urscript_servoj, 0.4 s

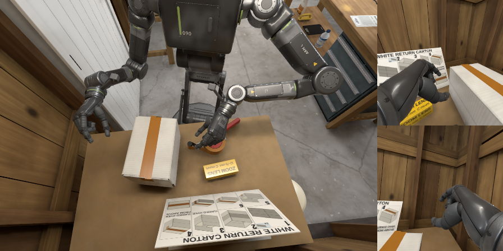R joints 10 17 9 117 46 -40 8, 534 -235 341, 69 52 -51, 67 -20 71, 34, tips 15 13 124, 15 80 125, 6 44 74, -10 40 66, -21 39 60. L joints 48 54 -82 129 -15 -53 122, 435 80 231, 41 -60 -69, -91 -18 -38, 34, tips 15 -13 125, 15 -80 126, 6 -43 74, -10 -40 66, -22 -39 60. Torso joints 390. Base. Camera 694 134 874, -43 -14 -89, -23 97 -4
servoj([0.1778, 0.2962, 0.1559, 2.0374, 0.8078, -0.7011, 0.1392]) # right
rq_move(165) # right
set_thumb([0.015, 0.013, 0.124]) # right
set_index([0.015, 0.080, 0.125]) # right
set_middle([0.006, 0.044, 0.074]) # right
set_ring([-0.010, 0.040, 0.066]) # right
set_little([-0.021, 0.039, 0.060]) # right
servoj([0.8444, 0.9338, -1.4295, 2.2500, -0.2600, -0.9211, 2.1304]) # left
rq_move(166) # left
set_thumb([0.015, -0.013, 0.125]) # left
set_index([0.015, -0.080, 0.126]) # left
set_middle([0.006, -0.043, 0.074]) # left
set_ring([-0.010, -0.040, 0.066]) # left
set_little([-0.022, -0.039, 0.060]) # left
set_torso([0.390])
set_base([0.000, 0.000, 0.0000])

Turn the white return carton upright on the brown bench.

servoj([0.0609, 0.4981, 0.0785, 1.9168, 1.3044, -0.4876, -0.2425]) # right
rq_move(166) # right
set_middle([0.006, 0.044, 0.075]) # right
set_little([-0.021, 0.040, 0.060]) # right
servoj([0.8390, 0.8816, -1.4320, 2.2029, -0.2681, -0.9132, 2.1237]) # left
set_middle([0.006, -0.044, 0.075]) # left
set_ring([-0.010, -0.041, 0.066]) # left
set_base([0.000, 0.000, -0.0003])
